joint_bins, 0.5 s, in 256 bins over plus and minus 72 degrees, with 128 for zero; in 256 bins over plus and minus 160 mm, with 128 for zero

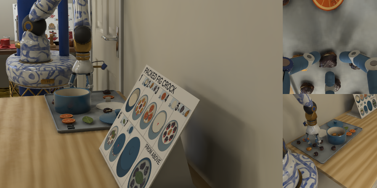R joints -55 35 -32 124 37 31 31, 390 173 830, 0 0 -100, 81 -59 0, 38, tips 0 -27 147, 23 14 146, -23 14 146. Torso joints 527. Base. Camera 2337 -142 1341, -93 27 -25, 28 96 1

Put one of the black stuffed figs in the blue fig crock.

129 129 129 128 129 127 127 67 128 130 128 128 128 128 128 128 128 128 128 128 128
